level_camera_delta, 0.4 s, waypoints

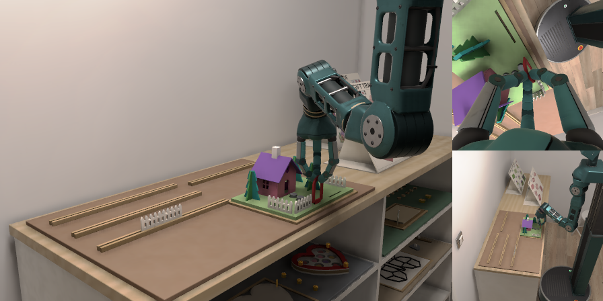R 212 304 1017, 4 100 -3, -21 -3 -98, 0, tips 0 -7 151, 10 6 152, -6 3 152. Base. Camera 1193, 0 23 97, 100 1 0

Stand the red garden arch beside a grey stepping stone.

R500507500500500500505t500514492i479489487m519490487 B500500500
